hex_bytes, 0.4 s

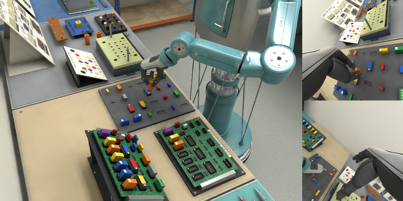R -5 388 962, 0 100 0, -91 0 -42, 96, tips 15 -12 123, 21 106 124, 4 106 125. L 10 698 871, -2 100 0, 95 2 -31, 0, tips 15 -36 124, 16 -59 124, 7 -44 64. Base. Camera 780, 1 67 74, 100 -1 0

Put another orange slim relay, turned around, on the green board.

800800800800800800000800800800800800800800800800492A927F48117E0180FFF8008008008008008008017F37ED800800800
